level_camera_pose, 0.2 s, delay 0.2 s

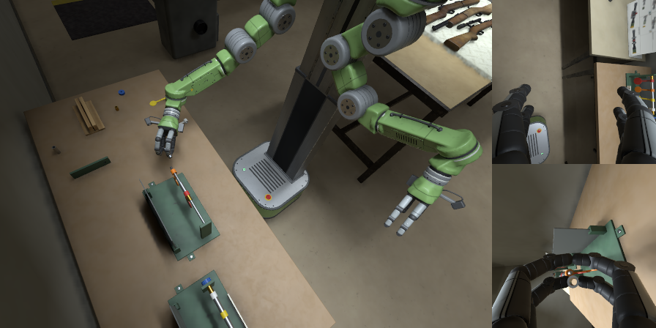R -206 813 489, -9 27 -96, -6 96 28, 0, tips 19 -8 130, 18 5 130, -18 12 130, -18 -13 131. L 560 687 242, -17 86 -48, -78 -41 -46, 126, tips 18 74 147, 18 -74 147, -18 -74 147, -18 74 147. Base. Camera 948, 10 86 50, 99 -12 0
R449703372491527404494596528000t500500500i500500500m500500500r500500500 L640672310483586452422459454126t500500500i500500500m500500500r500500500 B500500500

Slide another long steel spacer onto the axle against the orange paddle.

R449706366488518402520597516000t500502499i500497498m500497498r500504498
